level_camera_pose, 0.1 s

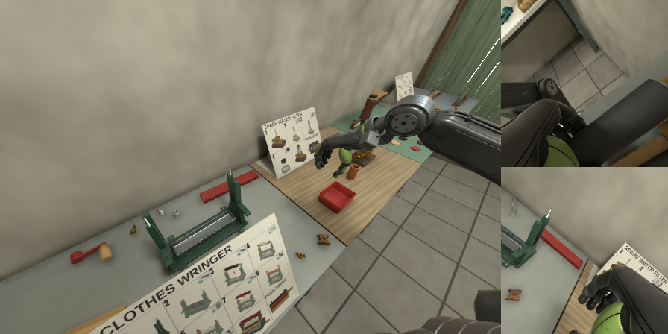R 228 336 399, 0 100 0, -63 0 78, 35, tips 15 22 124, 21 72 125, 4 72 125, -13 73 122, -28 75 109. L -416 590 -139, -10 99 13, -61 -16 78, 42, tips 17 -18 124, 20 -76 125, 4 -75 125, -13 -76 121, -27 -84 111. Base. Head -14 40. Camera 673, 0 64 77, 100 0 0
R557584350500600500437500578035t500500500i500500500m500500500r500500500l500500500 L396647215490599513439484578042t500500500i500500500m500500500r500500500l500500500 B500500500 E500500

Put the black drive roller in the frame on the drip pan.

L396639226492599514438484577027t503453480i500529491m501516495r501507499l499496499
